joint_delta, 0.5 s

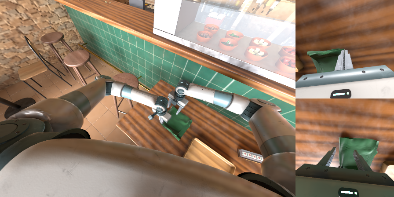R joints 59 29 -88 104 -116 86 107, 502 -103 836, -6 -1 -100, -52 -85 4, 74. L joints 56 17 -99 109 53 -75 65, 399 -34 797, -3 -15 -99, 52 84 -14, 3. Torso joints 832. Base. Camera 123 15 1543, 52 12 -85, 23 -97 0

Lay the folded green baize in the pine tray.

R465497486458466460477500 L500500500499500500499497 B500500500
